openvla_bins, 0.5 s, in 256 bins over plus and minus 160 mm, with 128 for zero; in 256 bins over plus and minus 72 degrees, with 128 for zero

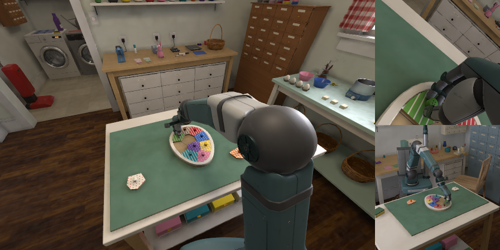R -48 44 756, -3 80 60, -31 -58 75, 10, tips 15 34 125, 24 59 126, 7 58 126. Base. Camera 574, 0 -75 -66

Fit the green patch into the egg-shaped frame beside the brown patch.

128 128 128 128 128 128 68 128 119 129 129 135 129 128 137 129 128 128 128
